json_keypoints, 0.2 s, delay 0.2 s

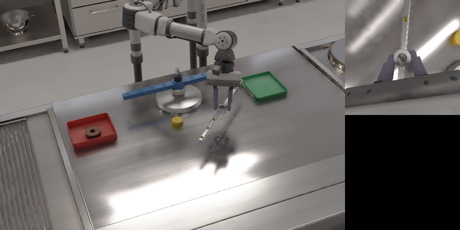R 873 93 72, 41 -13 -90, -29 -96 0, 35. Camera 2325 -223 1152, -80 8 -60, 13 99 -4
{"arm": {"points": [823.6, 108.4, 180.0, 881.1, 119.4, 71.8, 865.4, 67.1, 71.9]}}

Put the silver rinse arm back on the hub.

{"arm": {"points": [766.9, 76.5, 244.5, 821.6, 64.0, 136.4, 798.2, 29.0, 136.8]}}
